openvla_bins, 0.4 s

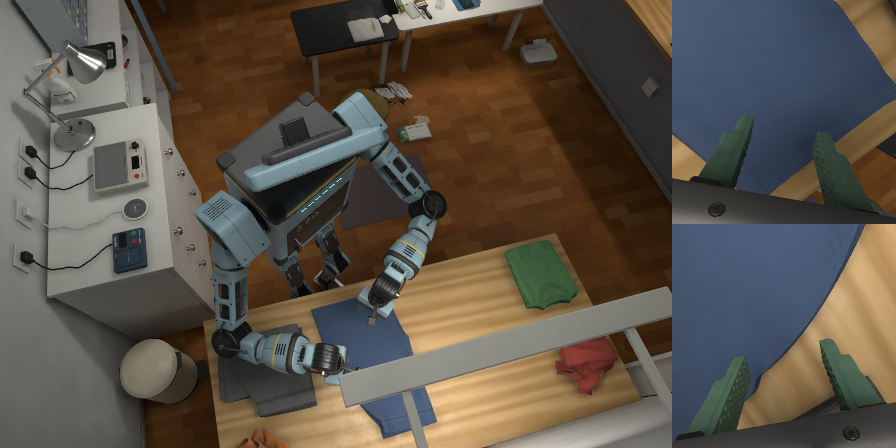R 27 466 1432, 27 45 85, -14 89 -43, 59. L 104 301 1519, -21 55 81, -83 -53 14, 51. Base. Camera 2414, -1 -44 -90

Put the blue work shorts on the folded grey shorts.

122 111 134 128 110 91 134 170 127 126 118 145 146 124 128 128 128
